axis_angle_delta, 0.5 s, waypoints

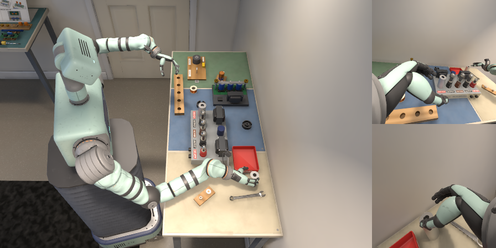R 655 -260 124, 81 30 -50, 35 -94 1, 56, tips 12 6 105, 18 74 106, 3 74 106. L 410 315 271, -3 -82 -57, -100 4 0, 56, tips 13 -5 105, 18 -74 106, 4 -74 105. Base. Camera 222 -741 1262, 15 58 -80, 97 -25 0

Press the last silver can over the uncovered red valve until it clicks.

right position: 2.5 0.9 -6.2; rotation: 0.99 -0.16 -0.02 0.5; gripper: 5.6; thumb: 0.0 0.0 0.0; index: 0.0 0.0 0.0; middle: 0.0 0.0 0.0
left position: 0.0 -0.1 0.0; rotation: 0.92 0.08 -0.39 0.1; thumb: 0.0 0.0 0.0; middle: 0.0 0.0 0.0
base: 0.0 0.0 0.0
